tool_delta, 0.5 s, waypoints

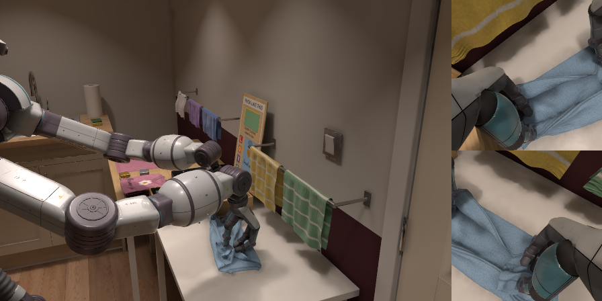R 13 699 1124, -46 89 -4, 86 45 24, 20, tips 21 37 153, 31 78 155, 6 78 153. L -37 703 1321, -33 93 -15, -92 -36 -18, 19, tips 21 -38 153, 29 -77 155, 6 -78 154. Base. Camera 1543, 0 31 95, 100 1 0

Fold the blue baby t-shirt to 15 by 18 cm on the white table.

R501506492497501500511t500495500i499505500m500507500 L500495493502500500512t500506500i500494500m500494501 B500500500
